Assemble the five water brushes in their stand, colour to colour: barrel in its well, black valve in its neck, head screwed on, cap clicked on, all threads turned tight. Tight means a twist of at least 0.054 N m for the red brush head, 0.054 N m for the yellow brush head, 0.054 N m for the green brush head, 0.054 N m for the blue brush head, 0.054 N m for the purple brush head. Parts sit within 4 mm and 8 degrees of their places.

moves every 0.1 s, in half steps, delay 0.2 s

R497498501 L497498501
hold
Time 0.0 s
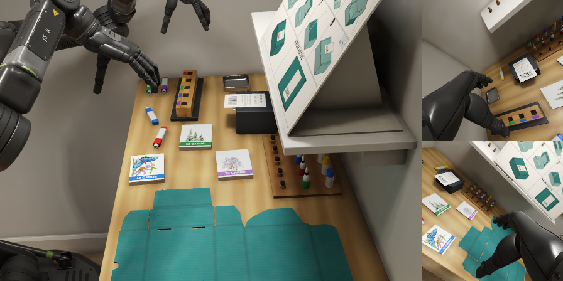C532 R454621508500600500599500512096t515488623i521606624m504606625r487607622l472604602e413600432 L480631613500600500401500488096t515512623i521394624m504394625r487393622l472396602e420639650

R498500499 L497500501
Re499494497 Le494498500
hold
R497498501e494486498 L498498499e489490502
Re493486495 Le486492504
Re491480495 Le482486502
Re491480495 Le482488502
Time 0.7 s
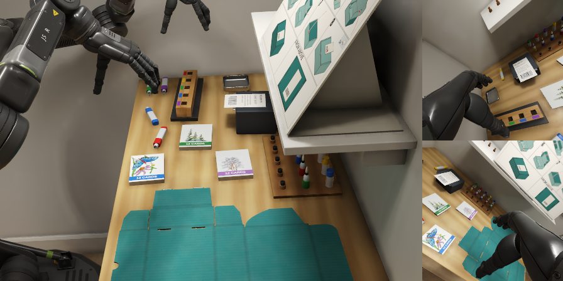C532 R454621508500600500599500512096t515488623i521606624m504606625r487607622l472604602e412598432 L480631613500600500401500488096t515512623i521394624m504394625r487393622l472396602e418638650

Re491478495 Le480486502
Re491476495 Le478486503
Re491474495 Le478482503
Re491472495 Le478482503
Re491472495 Le476480502
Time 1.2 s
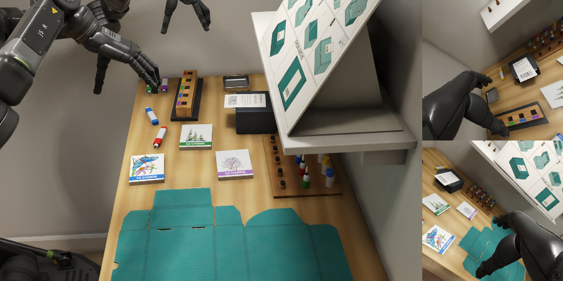C532 R454621508500600500599500512096t515488623i521606624m504606625r487607622l472604602e410593430 L480631612500600500401500488096t515512623i521394624m504394625r487393622l472396602e414635651

Re491470495 Le476478502
Re491470497 Le476478502
Re492472497 Le478478503
Re494474498 Le478480501
Re494472498 Le478478501
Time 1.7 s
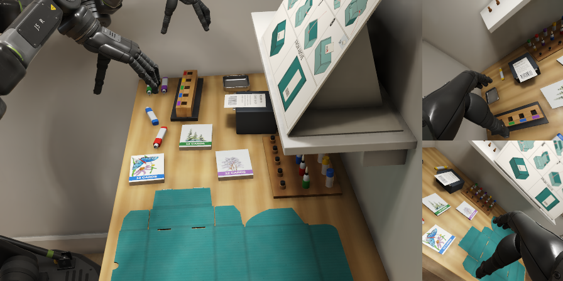C532 R454621508499600500599501512096t515488623i521606624m504606625r487607622l472604602e407585429 L480631613500600500401500488096t515512623i521394624m504394625r487393622l472396602e408629651

Re494470498 Le478476501
Re496470499 L497498501e480476502
Re496472499 Le481478500
Re498472499 Le481476500
Re498470499 Le481474500
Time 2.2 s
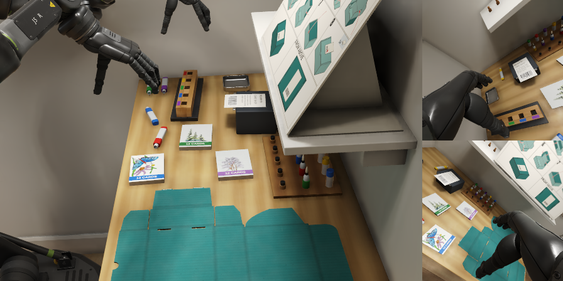C532 R454621508499600500599501512096t515488623i521606624m504606625r487607622l472604602e406578429 L480631612500600500401500488096t515512623i521394624m504394625r487393622l472396602e402623652

Re500470500 Le483474500
R496496501e500472500 Le483476500
Re502472501 L497496501e485474501
Re502476501 Le487478500
Re502480501 Le490482499
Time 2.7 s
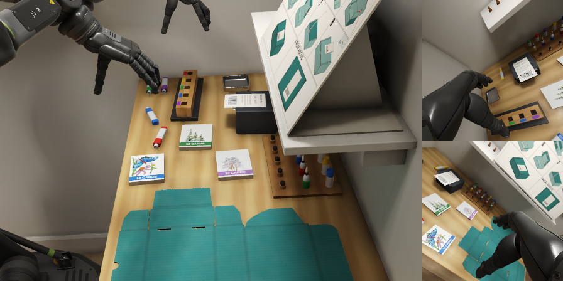C532 R454621508499600500599501512096t515488623i521606624m504606625r487607622l472604602e406570429 L480631613500600500401500488096t515512623i521394624m504394625r487393622l472396602e398616651

Re502486501 Le492486499
Re502488501 L498496499e494488500
Le496490501
hold
hold
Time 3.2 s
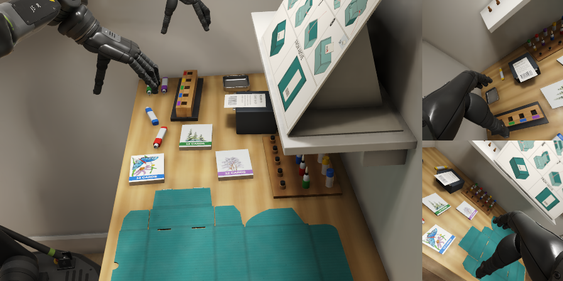C532 R454621508499600500599501512096t515488623i521606624m504606625r487607622l472604602e406565429 L480631613500600500401500488096t515512623i521394624m504394625r487393622l472396602e395612651

Re502496501 Le498498499
hold
hold
hold
hold
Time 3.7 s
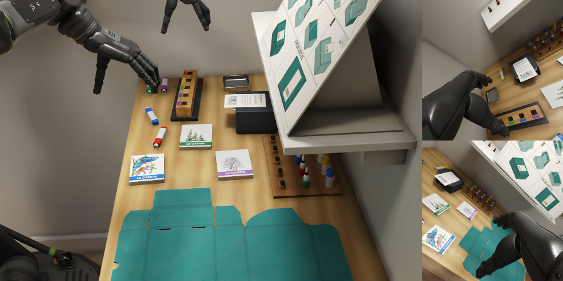C532 R454621508500600500599500512096t515488623i521606624m504606625r487607622l472604602e406564429 L480630613500600500401500488096t515512623i521394624m504394625r487393622l472396602e394611651

hold
hold
Li498500500m500512501r500507501l500501501
Li496500500m500543488r500533498l502518507
Li495500500m501558464r502561474l505549500
Lm502544455r502555453l507563474
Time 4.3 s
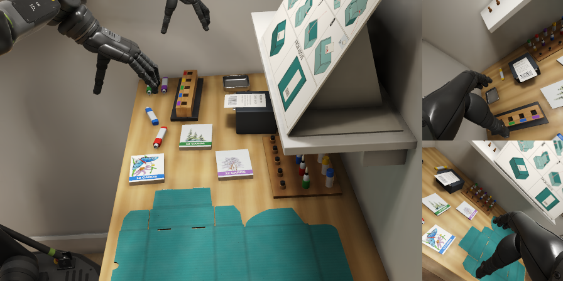C532 R454621508500600500599500512096t515488623i521606624m504606625r487607622l472604602e406564429 L480631613500600500401500488094t515512623i519394624m504411625r487405623l472400605e394611651

Li498500500m502520465r504531452l505543454
Lm501505485r502506471l503515461
Lm501502493r500501488l501501482
Lm500500495r500500495l501500493
Lr500500497l501500496
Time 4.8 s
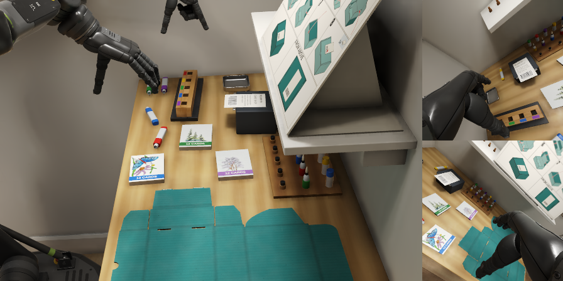C532 R454621508500600500599500512096t515488623i521606624m504606625r487607622l472604602e406564429 L480631613500600500401500488071t515512623i516395624m506456578r490460570l478461565e394611651

R497500501 Ll501500498
R497508503e504518501 Ll500500499
R494518504500498500500e504536499
R492524506e504548499 Le500500500
R492524504e501550498 Le500498500
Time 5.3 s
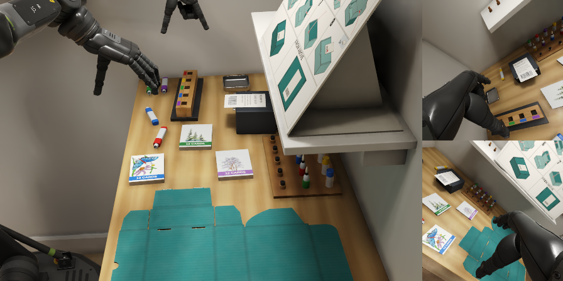C532 R453622508500600500599500512096t515488623i521606624m504606625r487607622l472604602e406565429 L480631613500600500401500488072t515512623i516394624m506456574r490460566l479461560e395611651

R492528499e498556499
R492524497e495548496
R493520495501502498500e494540500
R495514496e496528501
Re496514499
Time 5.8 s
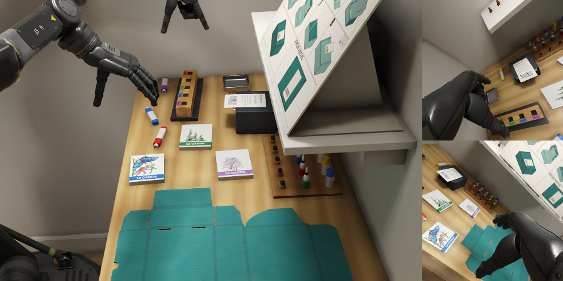C532 R452629508500600500599500513096t515488623i521606624m504606625r487607622l472604602e407578428 L480631613500600500401500488072t515512623i516394624m506456574r490460566l479461560e394610651

hold
hold
R497498501
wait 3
R496496501
hold
hold
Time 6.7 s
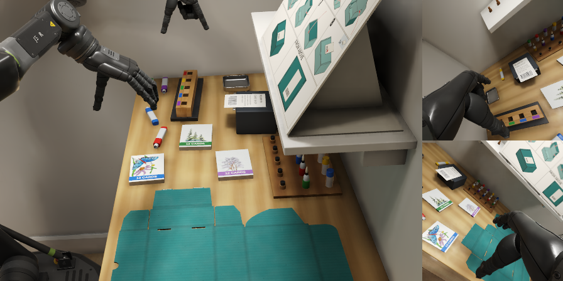C532 R452631508500600500599500512096t515488623i521606624m504606625r487607622l472604602e406582428 L480631613500600500401500488072t515512623i516394624m506456574r490460566l479461560e395611651

hold
L492508497500498500500t500497501i500503501
L486518497500494500500t500488503i500511503m500500498r500500498l500499498
L484522497500492500500t500496501i500504501m500501500r499500500l500499500
L486520497500492500500t500494501i500506501r499500500
L486522497500492500500t500485502i500515502m500500499r500500499l500500499
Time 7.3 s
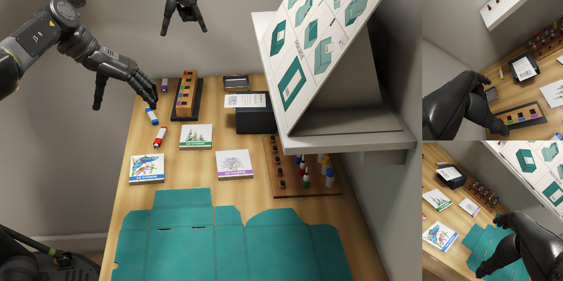C532 R452631508500600500599500512096t515488623i521606624m504606625r487607622l472604602e406582428 L479633612499600500401499486066t515509624i516398625m506456574r490460565l479461559e394612651

R497498501 L487524495500492500500t500497500i500504500m500500501r500500501l501500500
L485524495500492500500t500500499
L485522495500494500500i500496498r500500501
L484522497500494500500t500500499i500501499
L486522497500492500500t500497500i500503500
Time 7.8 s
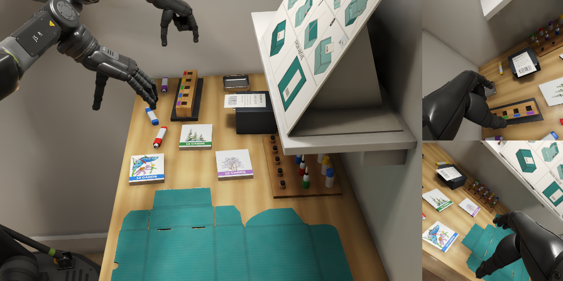C532 R451631508500600500599500512096t515488623i521606624m504606625r487607622l472604602e406582428 L476639611500600500402499479052t515499625i516408626m506457574r490460566l479461559e391616651

L486524497500492500500t500496500i500504500
L486522497500492500500t500496500i500505500
L484522497500492500500t500497500
L485522495501492498500t500497500i500505500
L485524495500494500500t500497500i500505500
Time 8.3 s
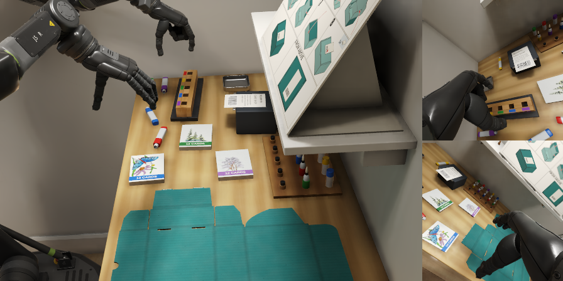C532 R451631508500600500599500512096t515488623i521606624m504606625r487607622l472604602e406582428 L472646610499600500404499473047t515497625i516412626m506457575r490460566l479461559e389619651

L486522497500494500500t499494500i499505500
L486522497500492500500t499491500i499505500
L486524497500492500500t500493500i500508500m500500499r500500499l500500499
L486524497500492500500t500501500i500502500r500500501l500501500
L484522497500492500500t500498500i500505500r500500501
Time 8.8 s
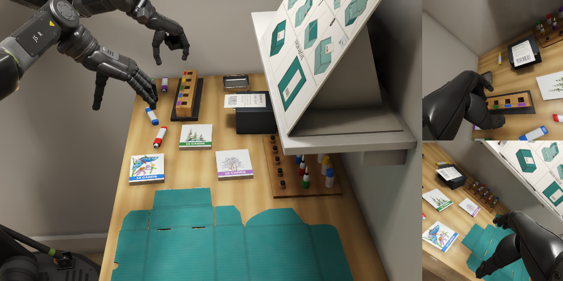C532 R451631508500600500599500512096t515488623i521606624m504606625r487607622l472604602e406582428 L469653609500600500406500465035t515488625i515420626m506457575r490460566l479461559e385624649

L485522495500492500500t500497500r500500501l500500501
L484522497500492500500t500492500i500505500m500500501
L486522497500492500500t500497499i500504499
L486520497500494500500t501487498i501514497m500500498r500500498l500500498e494506500
L491514497500496500500t500498500i500502500m500499500r500500499l501500500
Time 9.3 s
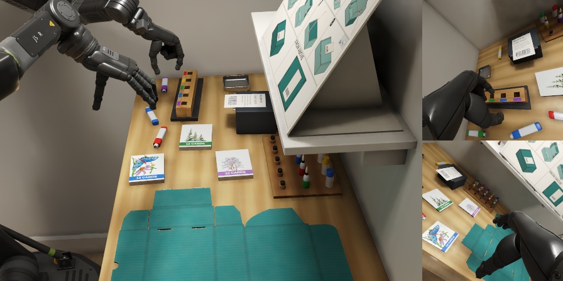C532 R451631508500600500599500512096t515488623i521606624m504606625r487607622l472604602e406582428 L466659608500600500409499459028t515484625i515426626m506457574r490460566l479461560e383626648

Lt500497501i500499501
Lt500494500i500504500m500500501l501500500
Lt501481495i502518495m500500497r500500497l500500498
Lt500499500i500498500m500500501r500500501l499500500
Lt500506501m500500501r500500501l500500501
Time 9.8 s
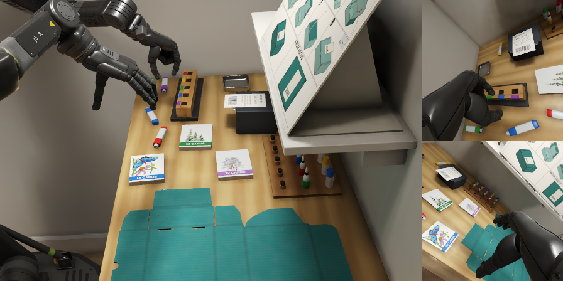C532 R451631508500600500599500512096t515488623i521606624m504606625r487607622l472604602e406582428 L464662607500600500410500456018t515477625i515431625m506456574r490460566l479461559e383627648

hold
L497496501i499496501
hold
L497496503
hold
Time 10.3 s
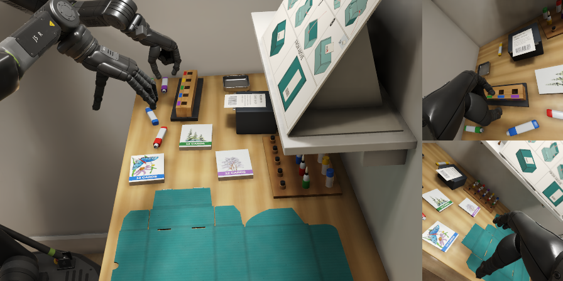C532 R451631508500600500599500512096t515488623i521606624m504606625r487607622l472604602e406582428 L464662607500600500410499457018t515476624i515430625m506457574r490460566l479461560e383627648

L497498501
hold
B503499497
B512496489
B524491477
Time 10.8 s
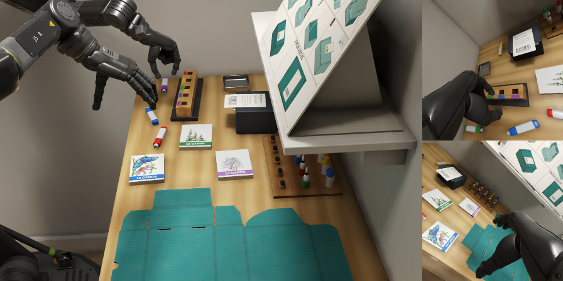C532 R451630508500600500599500512096t515488623i521606624m504606625r487607622l472604602e406582428 L464661607500600500410500457019t515477624i515429626m506457574r490460566l479461560e383627648

B536486466
B545483458
B552480451
B554479449
B553479450
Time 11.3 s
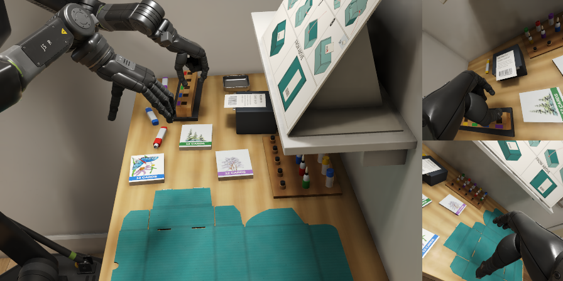C532 R467631488500600500600500498096t515488623i521606624m504606625r487607622l472604602e410582415 L492662585500600500405499469019t515477624i515430626m506457574r490460566l479461560e417627636

B547482455
B540485461
B530489471
B518493483
hold
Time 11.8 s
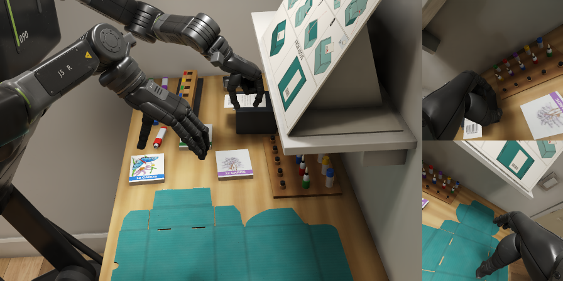C532 R480631463500600501599500483096t515488623i521606624m504606625r487607622l472604602e413582401 L520662555499600500401499484019t515477624i515430626m506457574r490460566l479461560e451627619

hold
hold
hold
hold
hold
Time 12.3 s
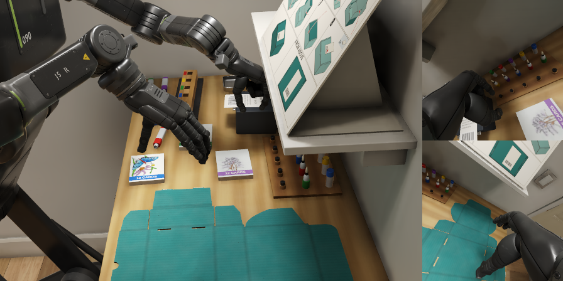C532 R480630461501600500598499482096t515488623i521606624m504606625r487607622l472604602e413582397 L522661552500600500401500486019t515477624i515430626m506457574r490460566l479461560e457627615

hold
hold
hold
hold
hold
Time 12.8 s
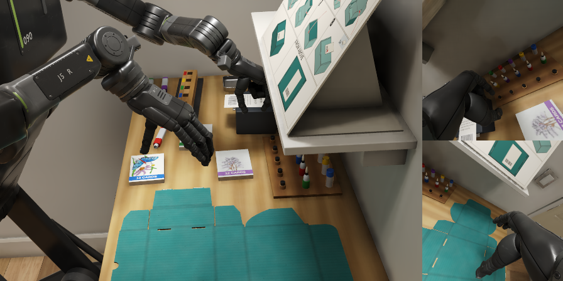C532 R481631460500600500598500482096t515488623i521606624m504606625r487607622l472604602e414582397 L523661551500600500401500486019t515477624i515430626m506457574r490460566l479461560e458627615

L500498500
Re502506500 L500496500e504506500
R498496502e502510500 Le506514500
Re502516498 Le510520500
Re504520498 Le512524500
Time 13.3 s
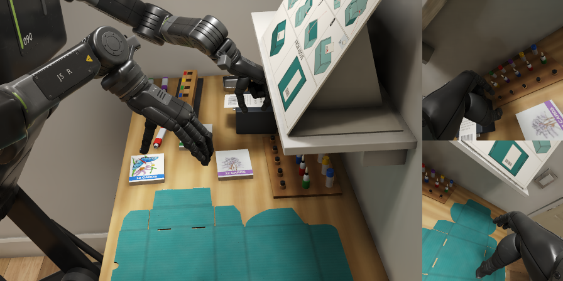C532 R481631460500600500598500481096t515488623i521606624m504606625r487607622l472604602e414583397 L523661551500600500401500486019t515477624i515430626m506457574r490460566l479461560e458628615

Re504522498 Le514526500
Re504524498 Le514528498
Re506524498 Le514528498
Re506524498 L498496500e516528497
Re506520500 Le514524498
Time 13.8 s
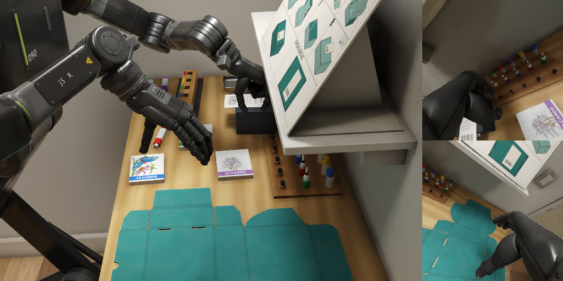C532 R481630460500600500598500482096t515488623i521606624m504606625r487607622l472604602e414588397 L523661551500600500401500486019t515477624i515430626m506457574r490460566l479461560e461634615

R498500502e506516500 L498498500e512520498
Re504512500 L498500502e508512498
Le504506500
hold
hold
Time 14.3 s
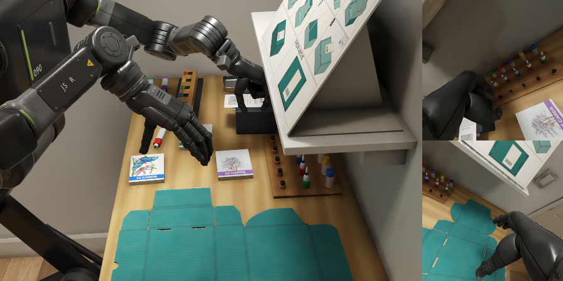C532 R481630460500600500598500481096t515488623i521606624m504606625r487607622l472604602e416593397 L523661551500600500401500486019t515477624i515430626m506457574r490460566l479461560e464640614

L501502524506500490500
L502506552511500478500
L504508576515498472500
L505510592515496470500
L507506602513492476500
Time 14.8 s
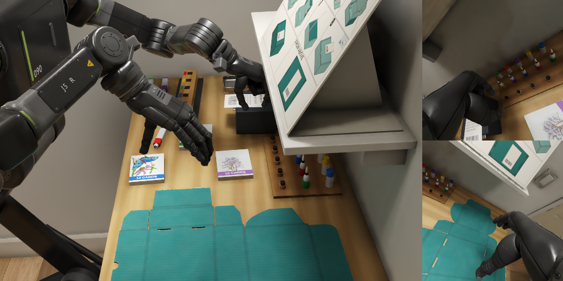C532 R481631460500600500598500482096t515488623i521606624m504606625r487607622l472604602e416593397 L524662560512599507402513485019t515477624i515430626m506457574r490460566l479461560e460640622

L509502604509488482500
L513496604504486490500e462464563
L515494607502484498500
L518496609502482504500
L521502605504480506500
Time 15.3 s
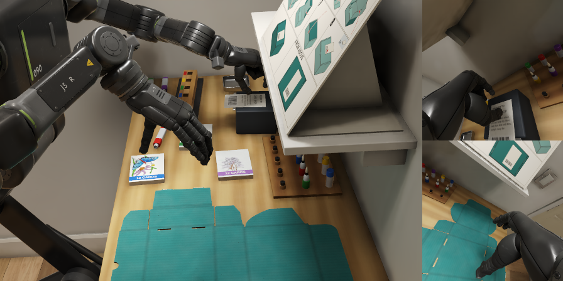C532 R481630460500600500598500482096t515488623i521606624m504606625r487607622l472604602e416593397 L527663585524596515406527478019t515477624i515430626m506457574r490460566l479461560e450635637

L523510601508480502500
L527522595516482501500
L529536585524484497500
L530546569530488491500e504512490
L528554553530486489500
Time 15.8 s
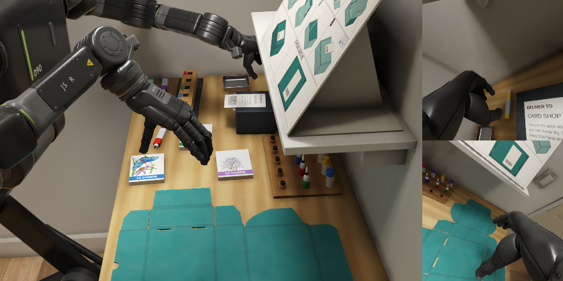C532 R481630460500600500598500482096t515488623i521606624m504606625r487607622l472604602e416593397 L533666612518595526410527465019t515477624i515430626m506457574r490460566l479461560e444628645

L529556543528482489500
L525550529518476491500
L519540519508470490500
L514528510498468492500
L510520506490468494500
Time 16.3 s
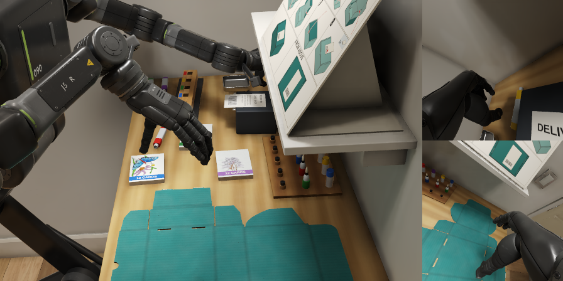C532 R481631460500600500598500482096t515488623i521606624m504606625r487607622l472604602e416593397 L541680626518585550421543455019t515477624i515430626m506457574r490460566l479461560e448637636

L506514504486468496500
L504510500484468495500
L502506500482470495500
L502504500478470497500
L502502500478470497500
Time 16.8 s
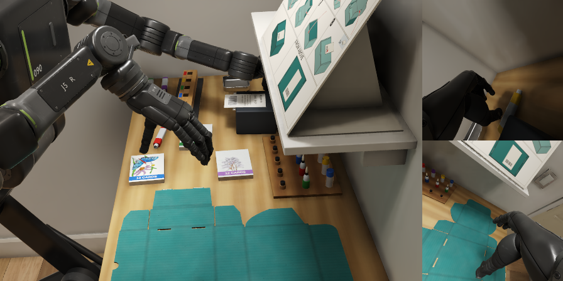C532 R481631460500600500598500482096t515488623i521606624m504606625r487607622l472604602e416593397 L543684626509589544438540433019t515477624i515430626m506457574r490460566l479461560e453641628

L502502498478470497500
L502500496478470497500e521496479
L502498496476470497500
L502500496476472497500
L504500496476472497500
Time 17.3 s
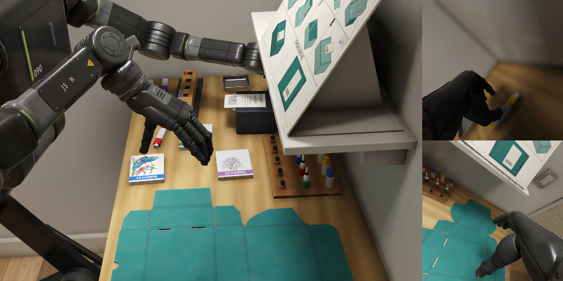C532 R481631460500600500598500482096t515488623i521606624m504606625r487607622l472604602e416593397 L543686625502596527460525412019t515477624i515430626m506457574r490460566l479461560e458642621

L506500496476472497500
L508498494478474497500
R498498500 L512498492480478499500
L516498491484482499500
L512500494
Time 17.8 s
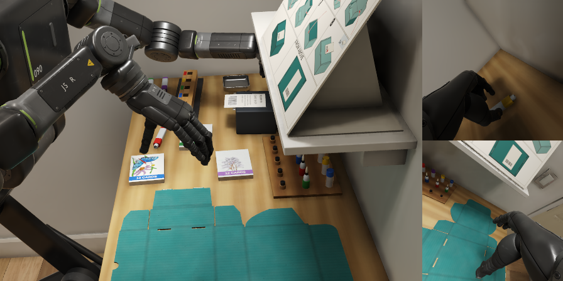C532 R481631460500600500598500482096t515488623i521606624m504606625r487607622l472604602e416593397 L545687623500600506484505402019t515477624i515430626m506457574r490460566l479461560e463641615

L504498498498496498500
hold
hold
hold
L496510500
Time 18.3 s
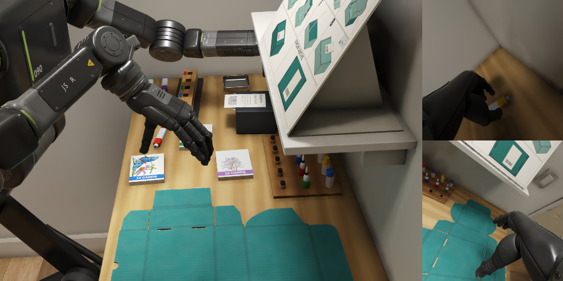C532 R481631460500600500598500482096t515488623i521606624m504606625r487607622l472604602e416593397 L547687622500600500490500400019t515477624i515430626m506457574r490460566l479461560e467639611

L496520500
L496524500
L496522502
hold
L498504500
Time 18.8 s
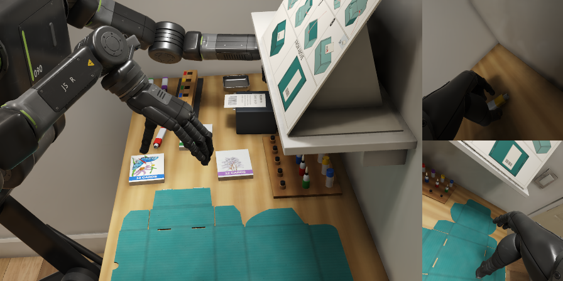C532 R481631460500600500598500482096t515488623i521606624m504606625r487607622l472604602e416593397 L547691622500600500490500400019t515477624i515430626m506457574r490460566l479461560e466640610

hold
Lt500494500i500506500
Lt500488500i501512500
Lt500496499i501504499
Lt500492498i501509497m500500498r500500498l500500498
Lt501488497i502512496m500500497r500500497
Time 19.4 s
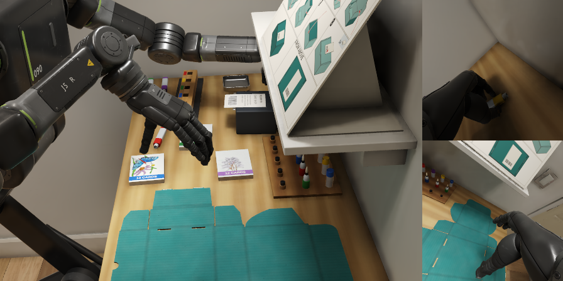C532 R481631460500600500598500482096t515488623i521606624m504606625r487607622l472604602e416593397 L547692622500600500490500400008t515470625i515436626m506457574r490460566l479461560e466640610

Lm500500497l501500497
Lm500500497r500500497
Lm500500497r500500497l501499497
Lm500500497
Lm500500497r500500497l500500498
